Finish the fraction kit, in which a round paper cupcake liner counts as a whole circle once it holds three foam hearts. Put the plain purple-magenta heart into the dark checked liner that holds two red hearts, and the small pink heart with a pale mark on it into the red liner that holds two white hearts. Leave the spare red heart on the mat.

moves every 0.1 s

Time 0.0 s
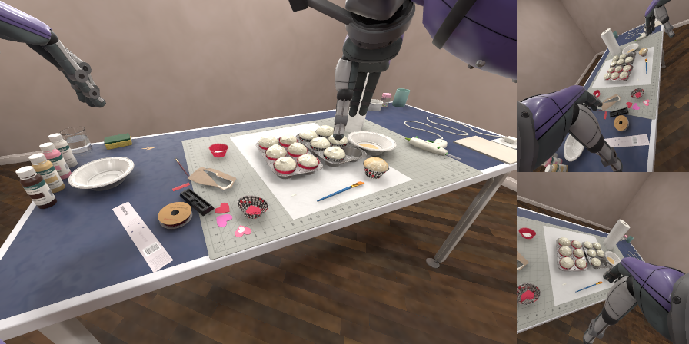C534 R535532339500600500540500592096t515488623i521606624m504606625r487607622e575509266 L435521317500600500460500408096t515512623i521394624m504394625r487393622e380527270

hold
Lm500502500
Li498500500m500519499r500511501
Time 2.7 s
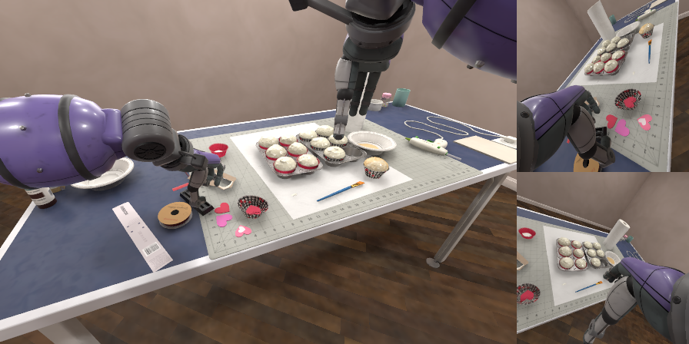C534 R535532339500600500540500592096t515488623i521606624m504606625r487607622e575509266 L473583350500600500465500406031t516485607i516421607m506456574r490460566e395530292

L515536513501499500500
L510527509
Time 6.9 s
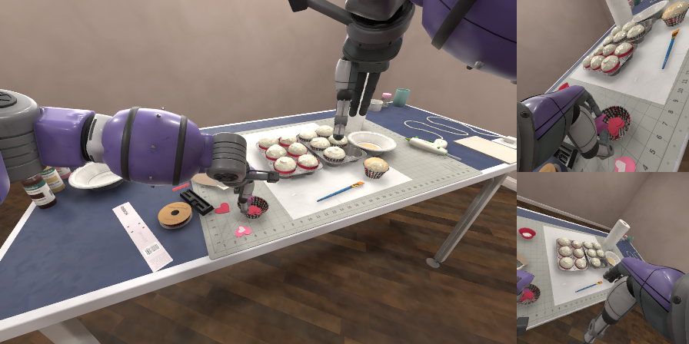C534 R535532339500600500540500592096t515488623i521606624m504606625r487607622e575509266 L493596360500600501492501400017t517476606i517430607m506456571r490459563e420527311

L513505505500491500500
L507507503500494500500t500501500m500500502r500501501e512507505
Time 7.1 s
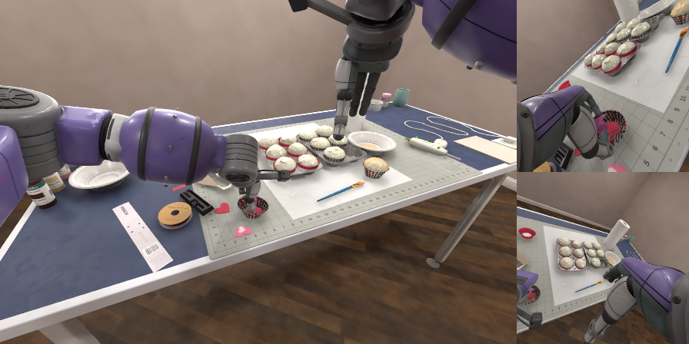C534 R535532339500600500540500592096t515488623i521606624m504606625r487607622e575509266 L496597361500600501498501400018t517476606i517430607m506456571r490459564e425527312

L503506501500496500500
L500504500r500500501
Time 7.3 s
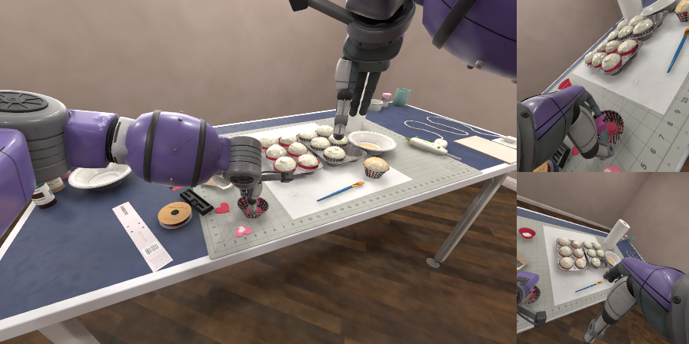C534 R535532339500600500540500592096t515488623i521606624m504606625r487607622e575509266 L496598361500600501500501400018t517477606i517430607m506456573r490460564e426528313

L500502500501499500500
hold
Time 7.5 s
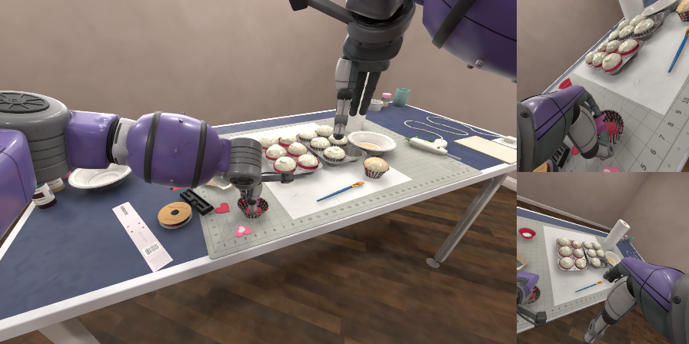C534 R535532339500600500540500592096t515488623i521606624m504606625r487607622e575509266 L496598361500600501501501400018t517477606i517430607m506456573r490459565e427528313

hold
hold
Li500499500
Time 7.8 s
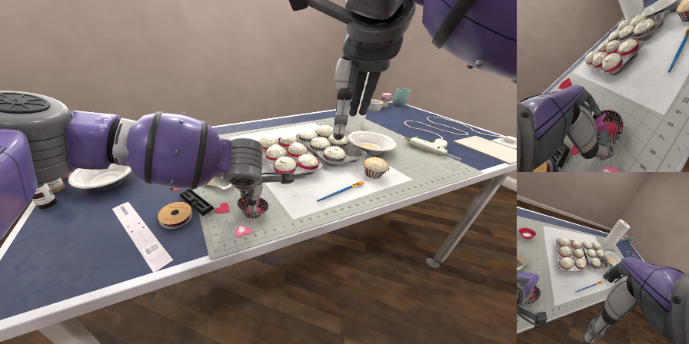C534 R535532339500600500540500592096t515488623i521606624m504606625r487607622e575509266 L496598361500600501501501400018t517477606i517430607m506456573r490459565e427529313

Lt499503501i499497501m500500501r500500501
Lt499505501i499494501
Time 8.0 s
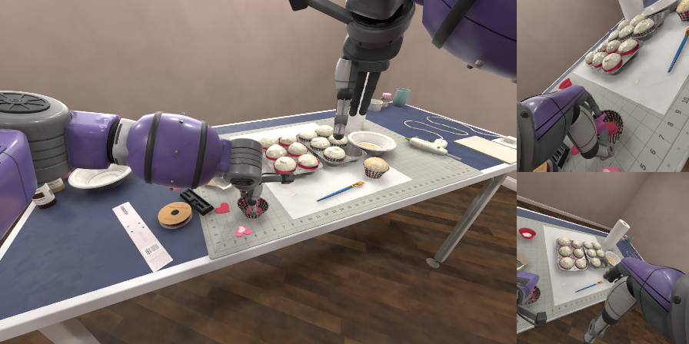C534 R535532339500600500540500592096t515488623i521606624m504606625r487607622e575509266 L496598361500600501501501400019t517477606i517429607m506456573r490459565e427529313

Lt499506500i499494500m500500501
Lt500504500
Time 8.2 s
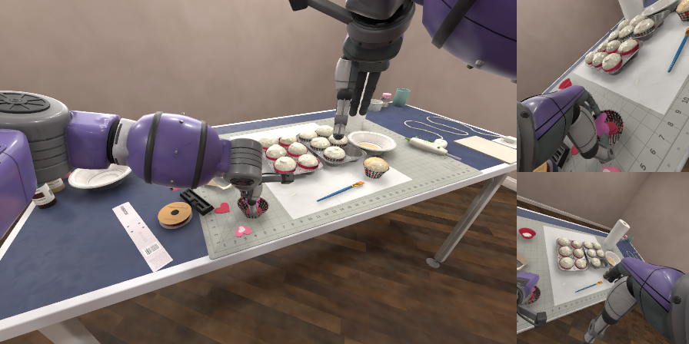C534 R535532339500600500540500592096t515488623i521606624m504606625r487607622e575509266 L496598361500600501501501400025t516481607i516425608m506456574r490459566e427529313

hold
hold
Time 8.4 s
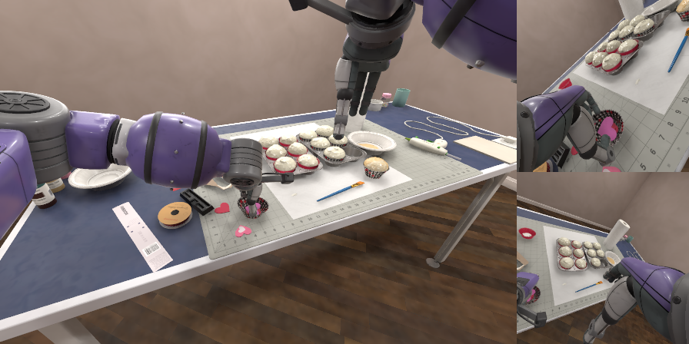C534 R535532339500600500540500592096t515488623i521606624m504606625r487607622e575509266 L496598361500600501501501400028t516483607i516423607m506456574r490459566e427528313

hold
hold
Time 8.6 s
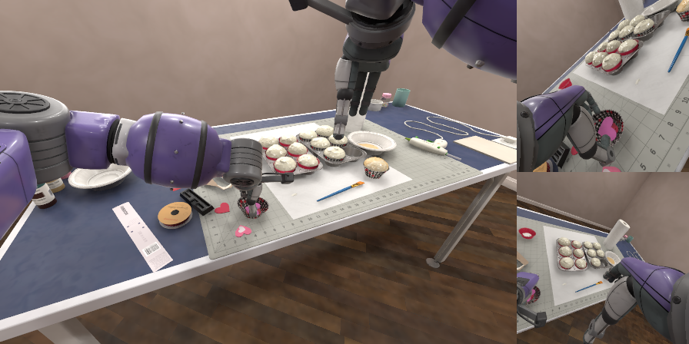C534 R535532339500600500540500592096t515488623i521606624m504606625r487607622e575509266 L496598361500600501501501400028t516483607i516423607m506456574r490459566e427528313

hold
L500498500500499500500
L499493499500498500500
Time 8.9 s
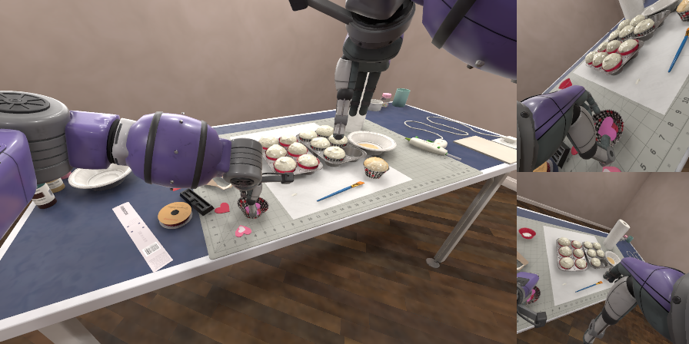C534 R535532339500600500540500592096t515488623i521606624m504606625r487607622e575509266 L496598361500600501501501400028t516483607i516423607m506456574r490459566e427528313

L499490497500494500500
L498492495500488500500
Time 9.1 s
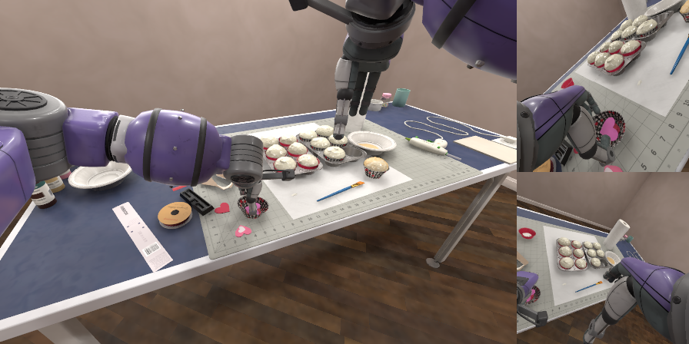C534 R535532339500600500540500592096t515488623i521606624m504606625r487607622e575509266 L496596360500600501505501400028t516483607i516423607m506456574r490459566e427527313

L498495493500484500500
L497498492499482500500
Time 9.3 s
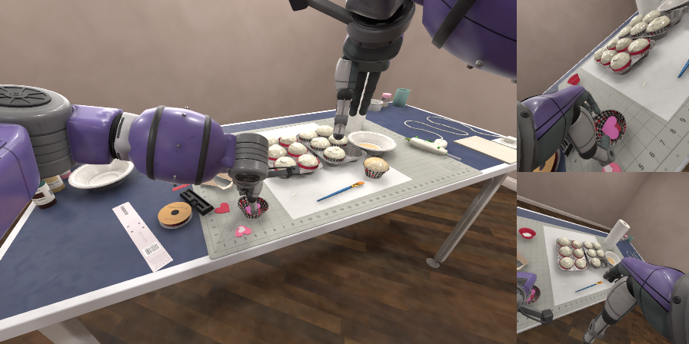C534 R535532339500600500540500592096t515488623i521606624m504606625r487607622e575509266 L495595359500600501516501401028t516483607i516423607m506456574r490459566e428527314

L497500491499480501500
L497500491500480501500
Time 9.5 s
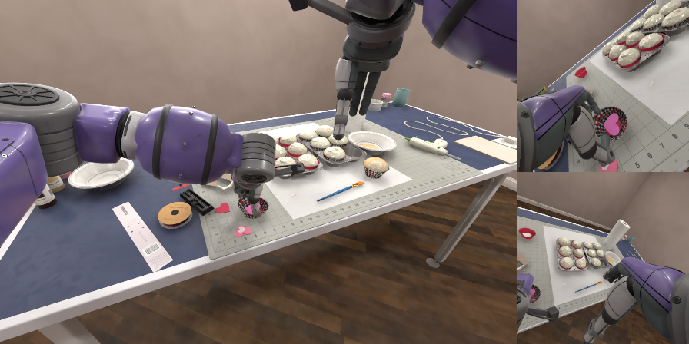C534 R535532339500600500540500592096t515488623i521606624m504606625r487607622e575509266 L495595357500600501530501405028t516483607i516423607m506456574r490459566e431526314

L497500491500480501500
L497500491500481500500
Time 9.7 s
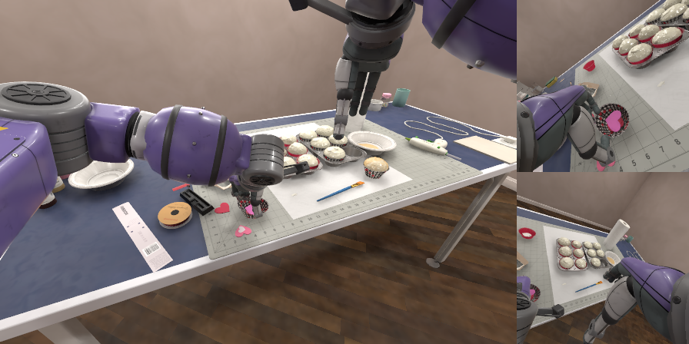C534 R535532339500600500540500592096t515488623i521606624m504606625r487607622e575509266 L494595355499600501544501410028t516483607i516423607m506456574r490459566e434526315

L497500491500480500500e513505503
L497500491500480500500e513507503
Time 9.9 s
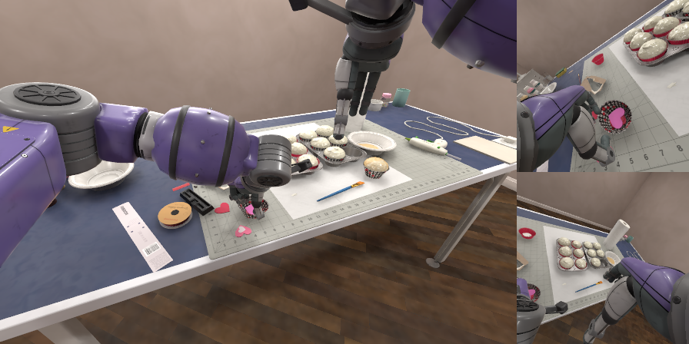C534 R535532339500600500540500592096t515488623i521606624m504606625r487607622e575509266 L493595353499600501556501417028t516483607i516423607m506456574r490459566e437527316

L497501491500481501500e511503502
L496500491500481501500e514496502
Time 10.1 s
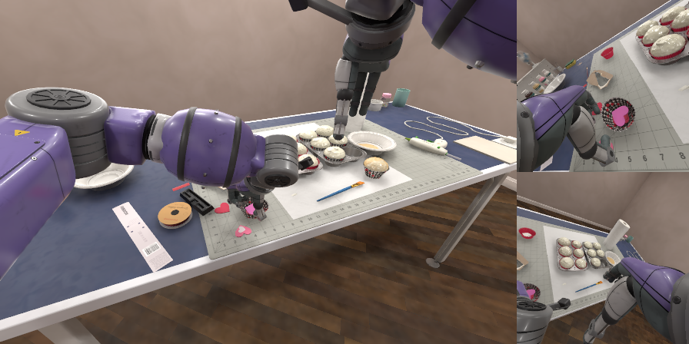C534 R535532339500600500540500592096t515488623i521606624m504606625r487607622e575509266 L492595351499600501567501426028t516483607i516423607m506456574r490459566e439528316

L497499491500480500500e515494502
L497500492500480500500e511496501
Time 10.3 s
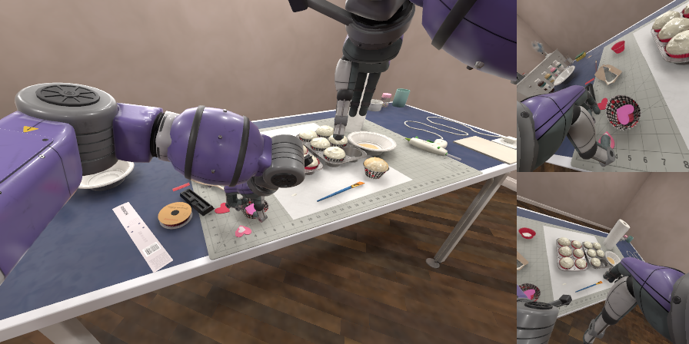C534 R535532339500600500540500592096t515488623i521606624m504606625r487607622e575509266 L492595349499600501577501437028t516483607i516423607m506456574r490459566e442527317

L497500492499480500500e510501501
L496500492499480500500e510500501
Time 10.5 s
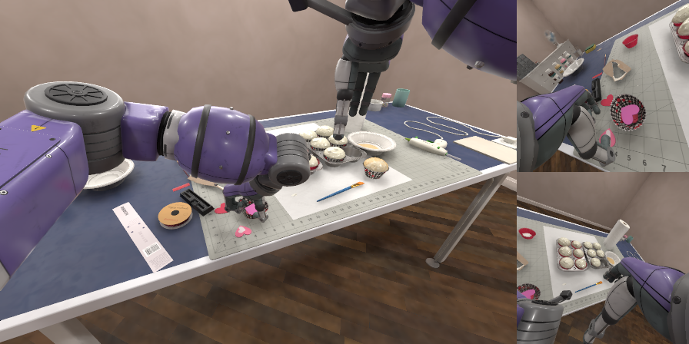C534 R535532339500600500540500592096t515488623i521606624m504606625r487607622e575510266 L491595348499600501586501449028t516483607i516423607m506456574r490459566e444527317

L496502491500481501500e506507501
L497500492500481501500e504515501
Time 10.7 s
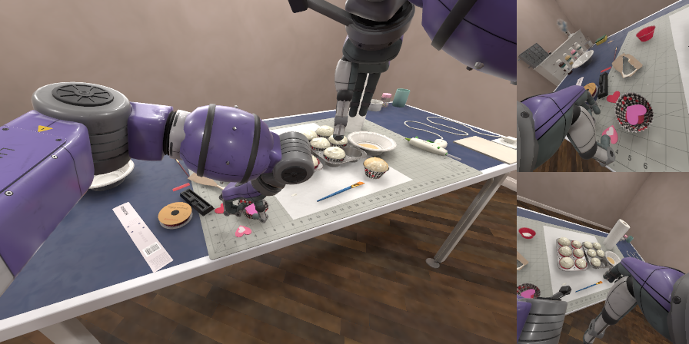C534 R535532339500600500540500592096t515488623i521606624m504606625r487607622e575510266 L490595346499600500592501461028t516483607i516423607m506456574r490459566e445528317

L498502493500482500500e503522501
L497503495500484499500e500518500
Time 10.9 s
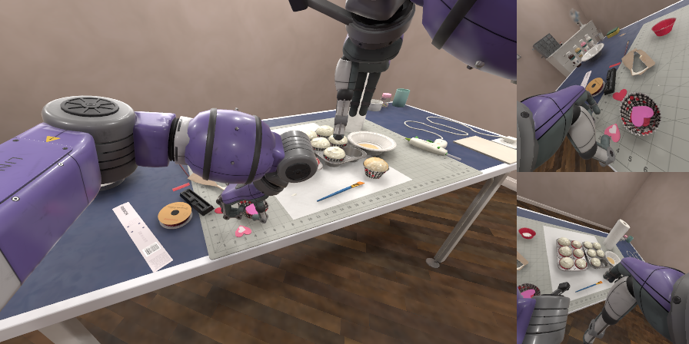C534 R535532339500600500540500592096t515488623i521606624m504606625r487607622e575509266 L490595344499600500597501474028t516483607i516423607m506456574r490459566e446532317

L497503497500489500500
hold
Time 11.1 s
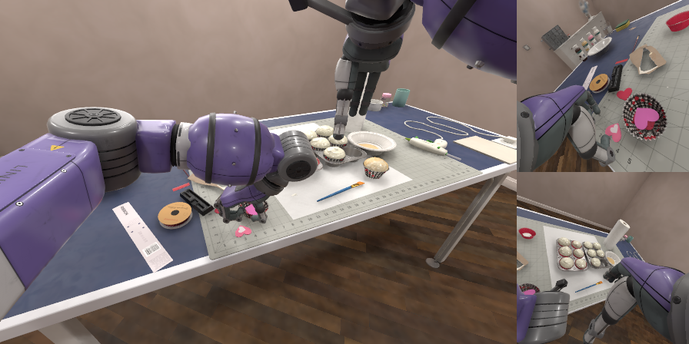C534 R535532339500600500540500592096t515488623i521606624m504606625r487607622e575509266 L489596344499600500599501483028t516483607i516423607m506456574r490459566e446535317

L500501500500499500500
hold
hold
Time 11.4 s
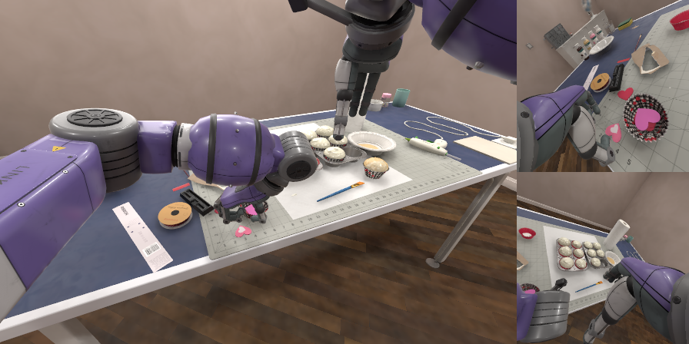C534 R535532339500600500540500592096t515488623i521606624m504606625r487607622e575510266 L489596344499600500599501484028t516483607i516423607m506456574r490459566e446535317

hold
L501502500500502500500t500499500i500501500
L501504501500504500500t500496499i500504499m500500499r500500499
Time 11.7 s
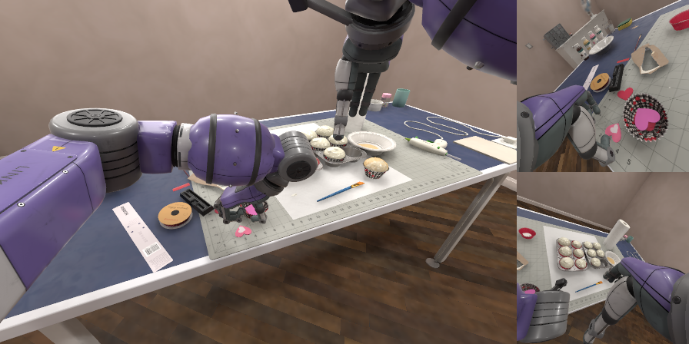C534 R535532339500600500540500592096t515488623i521606624m504606625r487607622e575510266 L489596344499600500599501483028t516483607i516423607m506456574r490459566e446535317

L502507501500507500500t500499500i500501500m500500501r500500501
L502510502500510500500t500497499i500503499m500500499r500500499
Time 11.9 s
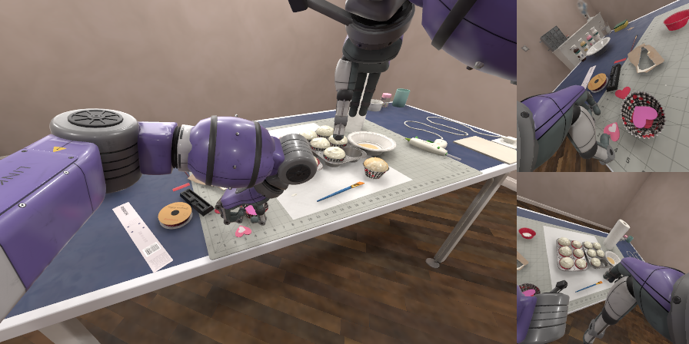C534 R535532339500600500540500592096t515488623i521606624m504606625r487607622e575510266 L490598344499600500598501479025t516481606i516425607m506456573r490459565e446535317

L502515501500510500500t500501500i500499500m500500501r500500501
L501518501500507500500
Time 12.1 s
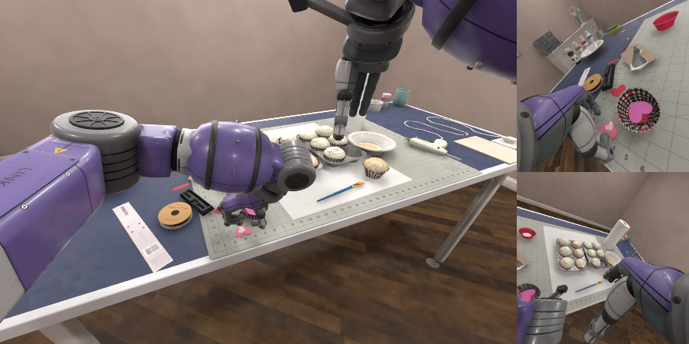C534 R535532339500600500540500592096t515488623i521606624m504606625r487607622e575510266 L490601344499600500596501471024t516480606i516426607m506456574r490459565e446536317

L501516501500504500500i500499501
L500512501e499511499
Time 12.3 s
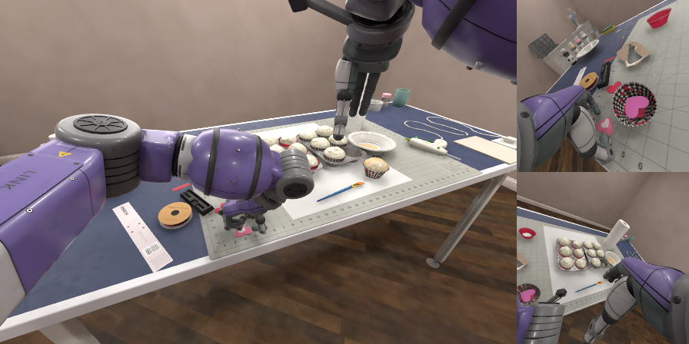C534 R535532339500600500540500592096t515488623i521606624m504606625r487607622e575510266 L490604344499600500595501468026t516481606i516425607m506456574r490459566e446537317

L500509500e498511499
L500506500e499509499
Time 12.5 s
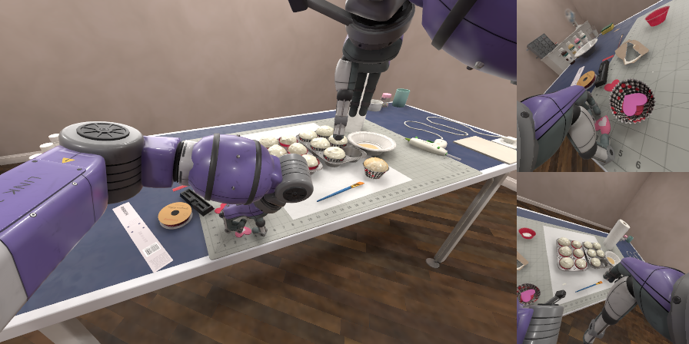C534 R535532339500600500540500592096t515488623i521606624m504606625r487607622e575510266 L490606344499600500595501468026t516481606i516425608m506456574r490459566e446540317

L501503500
hold
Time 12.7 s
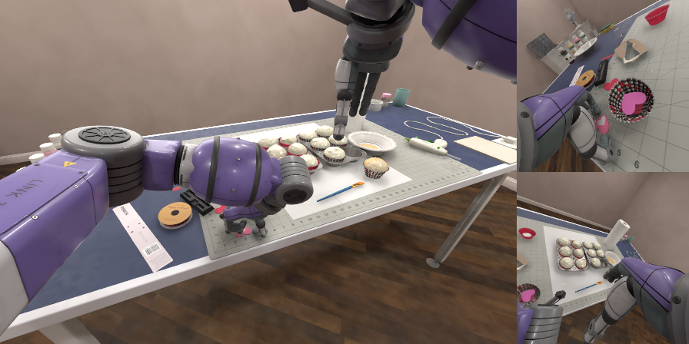C534 R535532339500600500540500592096t515488623i521606624m504606625r487607622e575510266 L490607344499600500595501468026t516482606i516425608m506456574r490459566e446541317

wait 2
L500501500
L500502500
hold
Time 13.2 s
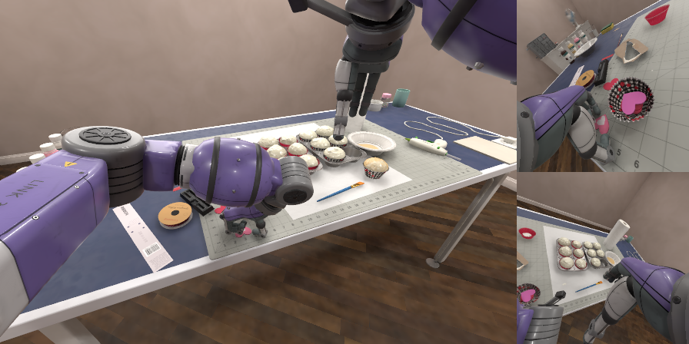C534 R535532339500600500540500592096t515488623i521606624m504606625r487607622e575510266 L490607345499600500595501468026t516482606i517425607m506456574r490459566e446541317

L500503500t501500500
hold
L500502500
Li499500501
hold
Lt501500501
hold
Lt500500501
Lt500495500i500505500
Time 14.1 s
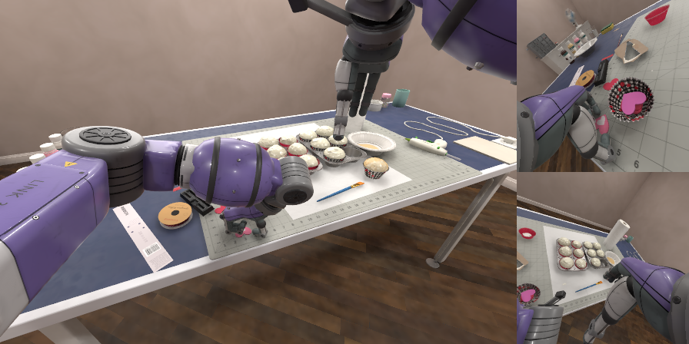C534 R535532339500600500540500592096t515488623i521606624m504606625r487607622e575510266 L490607345499600500595501468025t517481606i516425607m506456574r490459566e446541317

hold
L500501500i501505500
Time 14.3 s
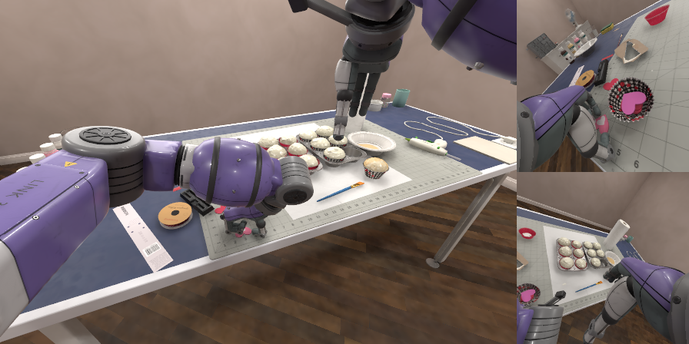C534 R535532339500600500540500592096t515488623i521606624m504606625r487607622e575510266 L490607345499600500595501468021t517479606i517428607m506456574r490459566e446541317

Li501504500
hold
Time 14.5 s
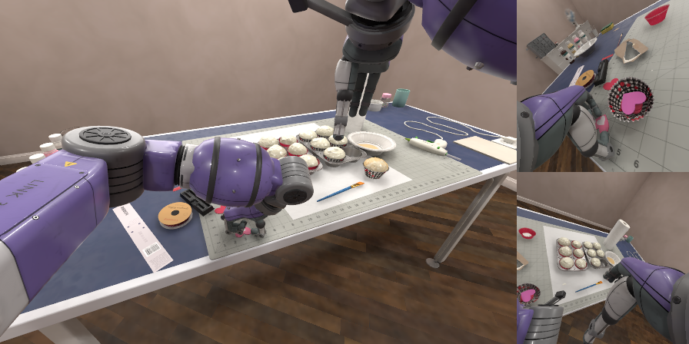C534 R535532339500600500540500592096t515488623i521606624m504606625r487607622e575510266 L490607344499600500595501468019t517477606i517430607m506456574r490459566e446541317

L499502500t499503500i500501500
Lt500501499i500502499m500500499r500500499
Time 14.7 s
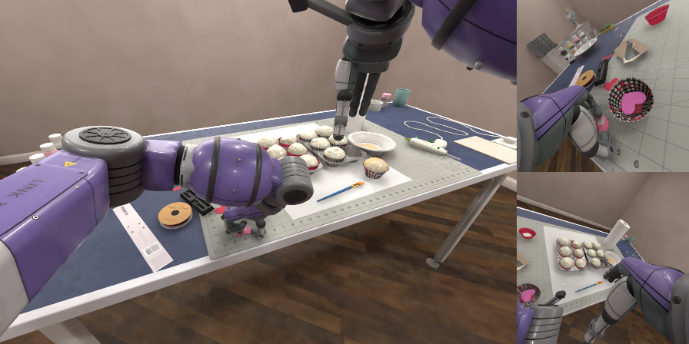C534 R535532339500600500540500592096t515488623i521606624m504606625r487607622e575510266 L490607345499600500595501468019t517477606i517431607m506456574r490459566e446541317

L500501500t500499499i500503499m500500497r500500497
hold
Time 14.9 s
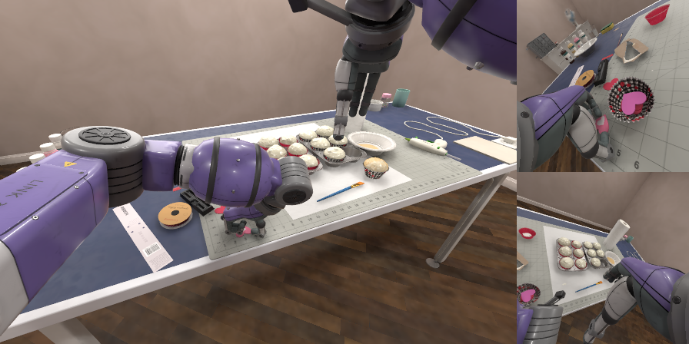C534 R535532339500600500540500592096t515488623i521606624m504606625r487607622e575510266 L490607345499600500595501468019t517478606i517432607m506456573r490459565e446541317

Lt500497500i500504500m500500497r500500497
Lt500497500m500500497r500500497
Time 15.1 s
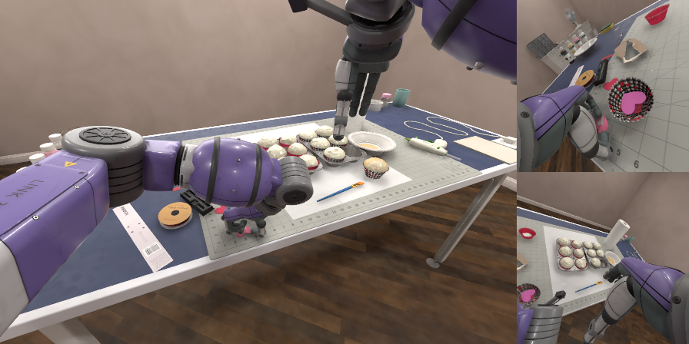C534 R535532339500600500540500592096t515488623i521606624m504606625r487607622e575510266 L490607345499600500595501468018t517477606i517432607m506456571r490459563e446541317

Li501504499m500500497
Lt500497500i501504499m500500497r500499498
